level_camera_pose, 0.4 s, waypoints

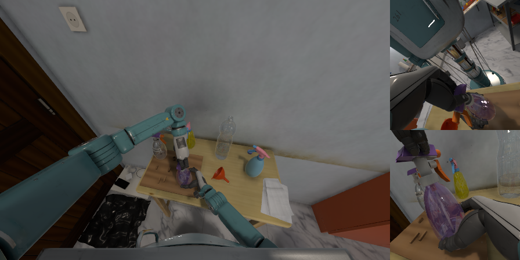R -52 685 300, -82 53 20, 23 -1 97, 68, tips 17 5 125, 23 88 127, 6 88 124. L -57 519 302, 0 100 0, -34 1 94, 14, tips 29 -33 123, 18 -68 125, 5 -55 123. Base. Head 0 46. Camera 744, 0 72 70, 100 0 0
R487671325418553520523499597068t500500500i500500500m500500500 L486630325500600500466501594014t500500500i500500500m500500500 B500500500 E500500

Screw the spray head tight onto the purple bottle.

R487671325417553518521500598054t500535495i499489500m500480497 L486630325500600500468500595000t481470485i502524492m500502499
